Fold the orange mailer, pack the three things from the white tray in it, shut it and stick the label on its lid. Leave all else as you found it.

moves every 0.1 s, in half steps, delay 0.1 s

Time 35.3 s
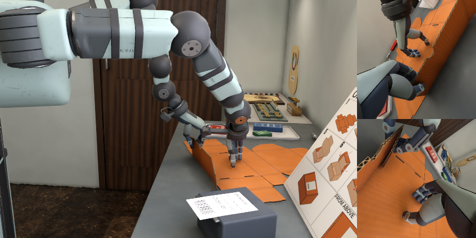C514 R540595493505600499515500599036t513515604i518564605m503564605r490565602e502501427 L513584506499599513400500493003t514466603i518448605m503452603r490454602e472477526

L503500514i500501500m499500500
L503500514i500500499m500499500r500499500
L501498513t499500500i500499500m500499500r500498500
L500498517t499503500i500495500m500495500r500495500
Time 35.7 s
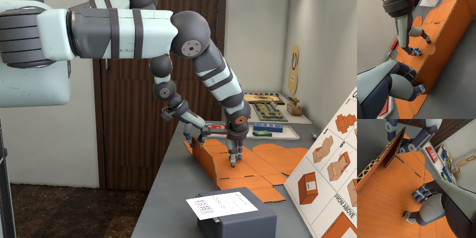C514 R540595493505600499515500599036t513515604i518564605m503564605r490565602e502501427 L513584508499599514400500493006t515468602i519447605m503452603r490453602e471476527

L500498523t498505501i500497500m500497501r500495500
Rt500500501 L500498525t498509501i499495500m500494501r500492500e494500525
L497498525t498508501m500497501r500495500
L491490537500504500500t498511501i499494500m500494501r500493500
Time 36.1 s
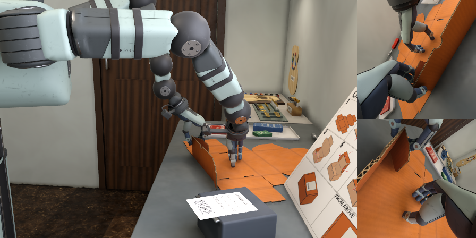C514 R540595493505600499515500599036t513515604i518564605m503564605r490565602e502501427 L513584512499599514400500493016t514473603i518442605m503447604r490447602e470476531

L485478548500508500500t499509501i500494500m500491501r500492500
L481452546499512499500t500508501i500493500m500490501r500491500
R489526500t500499500 L482424536500516500500t501500500i500501500m500497500r500498500
R487494496494500503500 L498438510499526504500t501501500i500501500m500498500r500498500
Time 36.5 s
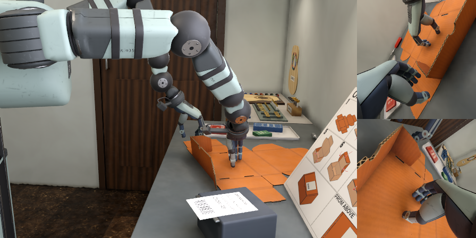C514 R540594494505600499515501599036t513515605i518563605m503564605r490565602e502501427 L510575522500599514400500500037t512485605i518434605m503437605r490437602e461465543

R486454488496504501500 L519472479497538508500
R489420474497516497500t500497499i501505499m500504500r500503500 L529492464497544508500
R484412452499526493500i499493499 L526494458497546508500t500501500
R476420437497532491500i498490500m500503500 L523494458497546508500
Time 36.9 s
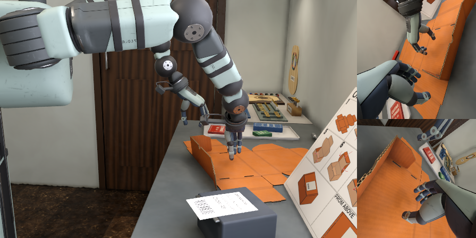C514 R538586491505600496520503598044t512514605i519578606m503564605r490565602e502490423 L513570519499599512403496524036t513485604i518436605m503437605r490436602e458464546

R470428432497536491500t500496500i498494500m500503500r500503500e480428439 L525496459497546508500
R462446429497538494500t500493500i499502500m500506500r500506500 L529500461496546507500
R452464427497538497500t500490500i500507500m500509500r500509500 L530504460496546507500
R443484424496540499500r500508500 L530514460497546508500
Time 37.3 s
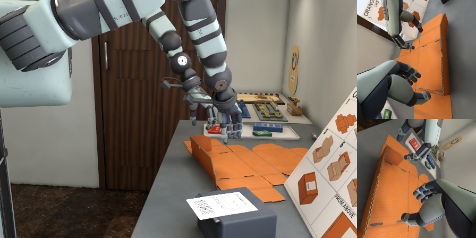C514 R532570476510599493545502589047t512510604i517570606m503569605r490569602e497473409 L519569510496599511418491557036t513485604i518436605m503436605r490436602e461467545

R436498425497540500500 L530526460497544508500
R431506428497538503500 L523552466497532506500
R429510429496536504500 L516578476499514501500
R429514429496536504500 L507584487500504500500
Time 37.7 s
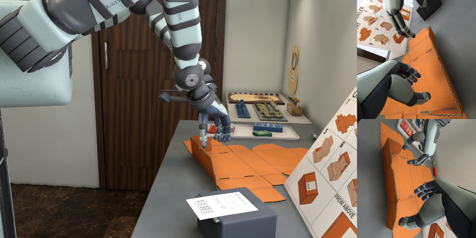C514 R519568460507599489569503572061t512502604i518576606m503576605r489577602e493466401 L526575501494599511440488579036t513485604i518436605m503436605r490436602e468476539

R432514432497536503500 L501574496
R454508455499526501500e500496514 L499554501
R482502484e501502507 L497532500
Re501502504 L499520501
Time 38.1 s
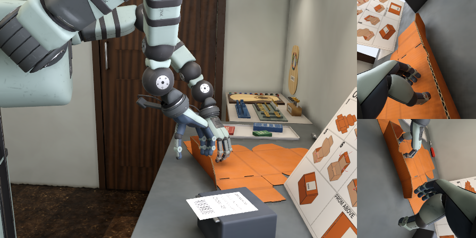C514 R506571446502599486585506553062t512502604i518576606m503576605r489577602e491463402 L527592500494599511442488580036t513485604i518437605m503437605r490436602e473490535

R499500501 L497524503
L494526506m501498501
L493524507i500495501m501496501
Li499494502m501495501
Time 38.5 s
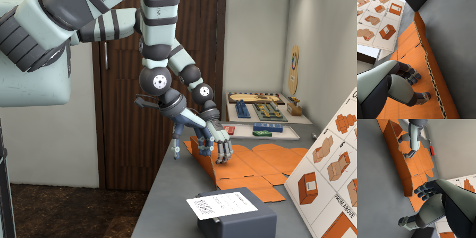C514 R505571446502599486585506553062t512502604i518576606m503576605r489577602e491463402 L528592499496599509442490581032t513485604i518441604m503440604r490436602e474492536

Li499493502m500494502
Li499491502m500493502
Lm500493502
Li499489502m500493502
R503502503 Lm500492502
Li499488502
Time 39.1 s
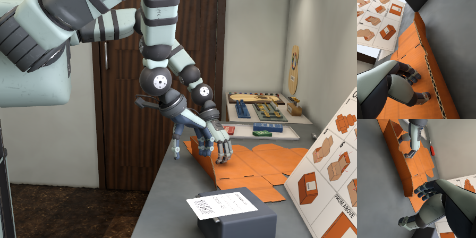C514 R505571446502599486585506553062t512502604i518576606m503576605r489577602e491463403 L528592499496600509442490581033t513485604i518440604m504438604r490436602e473492536

R503502503 Li499488502
Li499487502m500492502
Li499486502m499492503
R501506499500502500500 Li499486502
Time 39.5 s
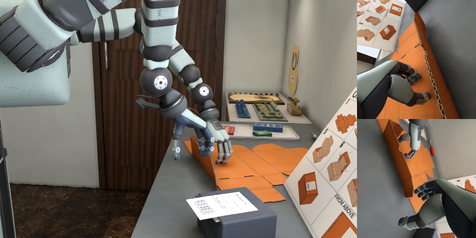C514 R506571446502599485585506553062t512502604i518576606m503576605r489577602e492463403 L528592499496600509442490581034t513485604i518439605m504437605r490436602e473492536

R504538496503506494500 Li499485502
R509572494504510490500
R526580498504510487500 Li500485501
R545568504506508486500t500501500r500499500e531580501 Li500484500
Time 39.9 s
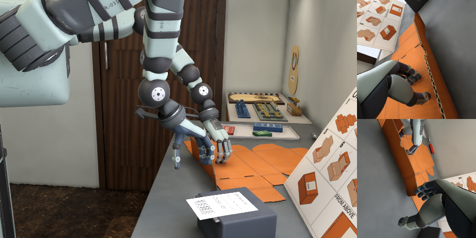C514 R506579446505599487587502549062t512502604i518576606m503576605r489577602e496471406 L528592499496600508442491581035t513485604i517439606m503436606r490436602e473492536

R563544514506506489500e517552489
R573526527504506496500t500503500m501498500 Li500483500
R564506549503510497500m500499500r500497500
R541494566500514500500t501509500i500497500m500498500r500495500 Li500481500
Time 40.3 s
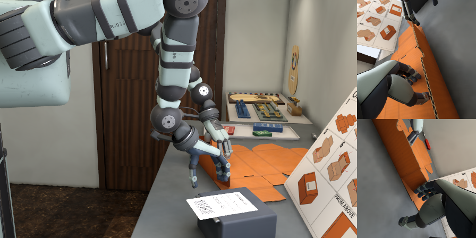C514 R519589449512599490590493544060t512503604i518576606m503575605r490577602e501483408 L528592499496600509442491581035t513485604i517439605m503436605r490436602e473492536

R519488571499516504500t501518499i500491500m500496500
R502486568497514506500t501519499i500490500m500494500r500495500 Li500480500
R495490552497506506500t501523496i500486499m500491499r500496500
R494494537497498506500t501519495i500487498m500489499r500494500 Li500480500
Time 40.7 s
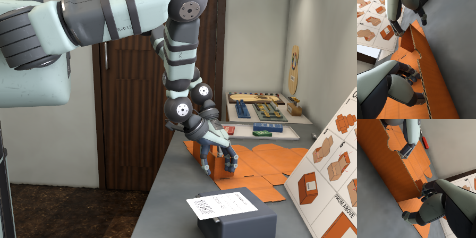C514 R524588463509599488594495534039t513518604i517568606m503571605r490572602e500484423 L528592499496600508442491581036t513485604i518438605m503435605r490436602e473491536

R495496524499496504500t499490501i501501499m500497500
R498496521500494503500t499486503i501502500m500497501r500495500 Li500480499m499495502
R497496517500494503500t499483503i501504501m500500501 Li500479499
R497498511t500497501i500502501
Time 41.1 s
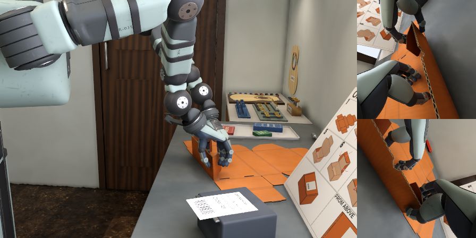C514 R522586470506599487593499537033t512518604i518563605m503564605r490565602e499483428 L528592499496600508442491581036t513485604i518437605m504435605r490436602e473491536

R498500507499498501500t500501500i500501500m500499500r500496500e501504501
R500502506t501509498i500496499m500498499r500494500 Lm499495502
R499502504t501517497i500491499m500496499 Lm499496502
R499502504501498501500t501517496i500490499m500496499
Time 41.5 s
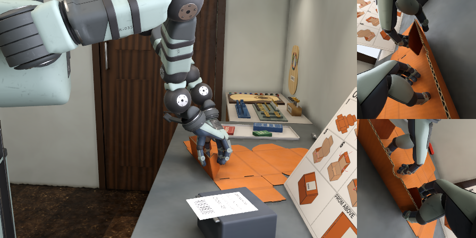C514 R521586472505599486592500538033t513517604i518564605m503562605r490561602e499483429 L528592499496600508442491581037t513485604i518435605m504435605r490436602e473491536

R499502504t502520494i500489498m500495499 Li500483500
R500500503t502507498i500495499m500498500
R499500504t501506499i500494499m500496500r500498500 Li500484500
R500500506t500499501r500495500 Li500485500
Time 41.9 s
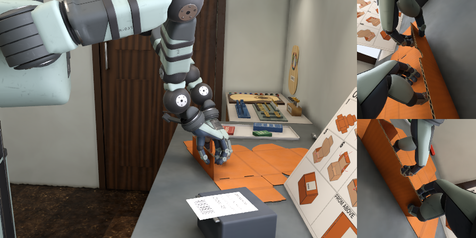C514 R520586473505599487592500539010t513533601i518554604m503557604r490558602e499484429 L528592499496600508442491581038t513485604i518434605m503436605r490436602e473491536

R499502504500498500500t500501501m500496500r500495500
R499502504t500503500i500496499m500497500r500495500
Rt501505498m500497499r500496500 Li500486500m499496501
Rt501508497i500495499m500497499 Li500486501
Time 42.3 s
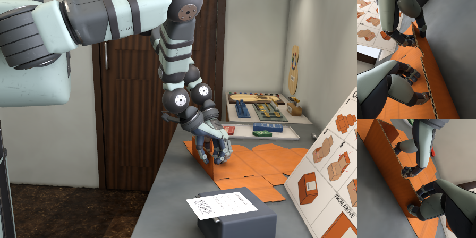C514 R520586474505599487592500540008t513531603i518552604m503554604r490553602e499484430 L528592499496600508442491581038t513485604i518434605m503436605r490436602e473491536

Rt502510496i500494498m500497499 Li500487501
Rt502512496i500492498m500497500
Rt502514494i499491496m500497499 Lm499498501
Rt502516493i499489496m500497499 Lm500498501
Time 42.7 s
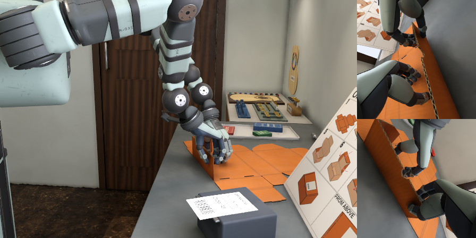C514 R520586474505599487592500539005t513533602i518551604m503550603r490550602e499484430 L528592499496600508442491581038t513485604i518435606m503435606r490436602e473491536

Rt502517492i499488495 Li499487500
Rt502518492i500486495m500496499r500499500 Lm500499501
Rr500498500
Ri500485495 L494522506
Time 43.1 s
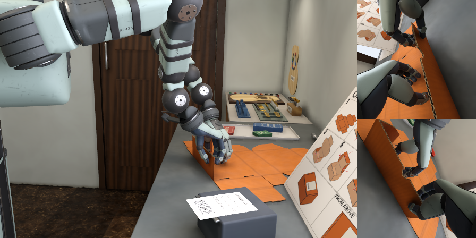C514 R520586474505599487592500539003t513535602i517552604m503549603r490550602e499484430 L528592499496600508442491581037t513485604i518436606m503435606r490436602e473492536

Rt503518492i500484494m501495498r500497500 L496490513506500503500e496488507
L500456525504500499500m501500501
L508436545500500489500i500499499m501502499
L507436565499502482500i500510500
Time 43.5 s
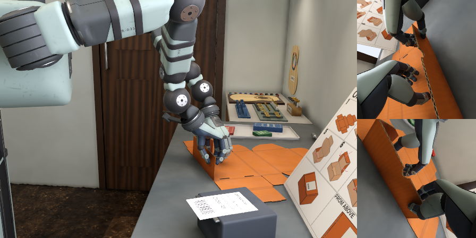C514 R521586474505599487592500539002t513534602i518551604m504548603r490547602e499483430 L528588502496599509442490581044t513485604i517424606m503434607r490436602e472488539

R487502504 L510448577496504479500i501512500
R484502510 L514454581495504477500
R483502514 L516458582495504477500
R484502512 L514462575495504480500i500502499
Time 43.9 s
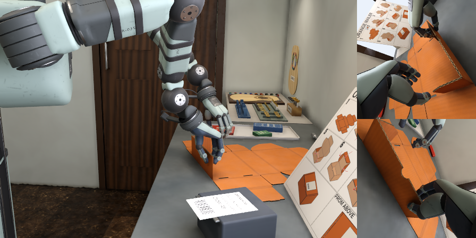C514 R519586475505599487592500539003t514534602i519551605m504548603r490547602e499483431 L531576517512599507443501582038t513485604i518434606m504436605r490436602e465480550

L508476545497502489500
R496500496t501515494i498488496m500496499
R502500490t500505499i499496499m500499500 L500498497
R504500487t500499500i501500500m500501500
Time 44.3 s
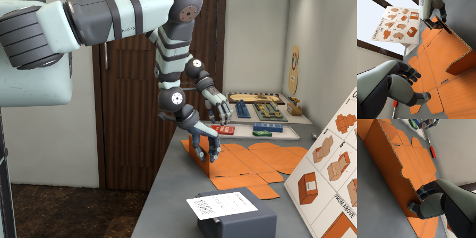C514 R517586477505599487592500539003t514534603i518551605m504548603r490547602e498483433 L534571528521598504445509583037t513485604i518437605m504436605r490436602e460479557

R503500489i501501500r500501500
R503500492t500502499i501499499m500499499r500499500
R503498492t500502500i500499500m500499500r500501500
R503498492t500499500i500501500m500502500r500502500
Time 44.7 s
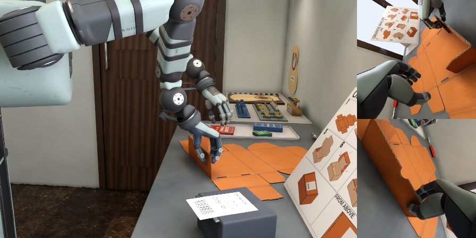C514 R519586475505599487592500540006t514532603i519552605m504549604r490547602e499483431 L534571528521598504445508583037t513485604i518437605m504436605r490436602e460479557

R503498492t500495500i500506500m500506500r500507500
R504498490t499495500i499503500m500503500r500504500
R505496485t499492500i499505500m500504501r500505500
R505496482t499493500i499503500r500504500
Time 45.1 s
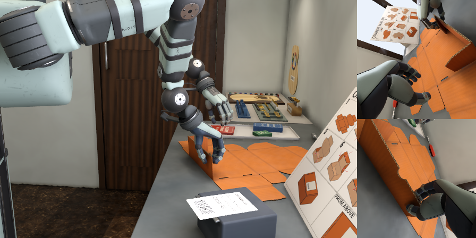C514 R520586473505599487592500540014t514528603i519557605m504553604r490551602e499482430 L534571528521598504445508583037t513485604i518437605m504436605r490436602e460479557

R505498479t498489500i499507500m500506501r500509500
R506496475t499496501i499505500m500504501r500505500
R506490463500496500500t500495501i499506500m499507501r500507500
R506478452500492500500t500495501i500505500m499508500r500507500
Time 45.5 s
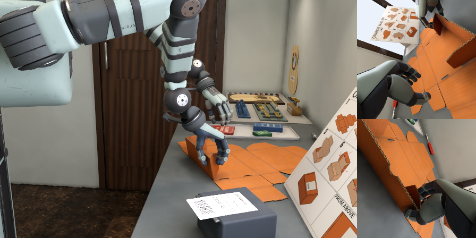C514 R521585469505599487592500540029t513519604i517563605m504557605r490558602e499481425 L534571528521598504445508583037t513485604i518437605m504436605r490436602e460479557

R504452452500486500500
R506430461500478497500t500496500i501501500m500504500e480450413
R523440475500466494500i500499500e482472412
R543466489499456490500i500498500e489498419
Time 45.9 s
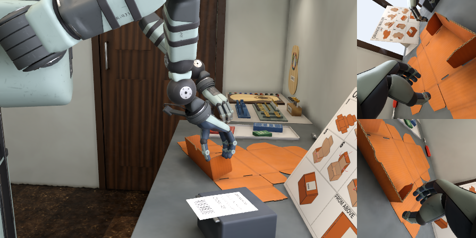C514 R523575459508599488587500549039t512514605i517568605m503565605r490565602e497473410 L534571528521598504445508583037t513485604i518437605m504436605r490436602e460479557

R557486495497452489500e495516435
R558494497499454487500
R534496498500472492500
hold
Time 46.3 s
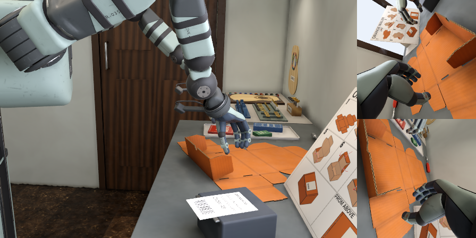C514 R536571458520598492564494577039t513514604i517566605m503565605r490565602e495474394 L534571528521598504445508583037t513485604i518437605m504436605r490436602e460479557

R499498501
hold
hold
hold
